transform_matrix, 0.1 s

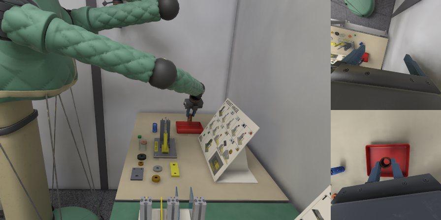R 791 327 110, -8 38 -92, 98 21 0, 29. L 302 578 641, 0 0 -100, 0 100 0, 110. Base. Camera 586 -992 602, 3 94 -33, 100 -2 3
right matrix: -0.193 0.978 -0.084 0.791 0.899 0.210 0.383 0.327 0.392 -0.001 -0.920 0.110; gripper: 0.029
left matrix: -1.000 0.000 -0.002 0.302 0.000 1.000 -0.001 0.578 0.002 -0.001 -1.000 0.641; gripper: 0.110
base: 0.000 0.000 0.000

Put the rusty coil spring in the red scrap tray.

right matrix: -0.192 0.978 -0.085 0.792 0.900 0.209 0.383 0.327 0.392 -0.003 -0.920 0.092; gripper: 0.000
left matrix: -1.000 0.000 -0.003 0.302 0.000 1.000 -0.002 0.578 0.003 -0.002 -1.000 0.640
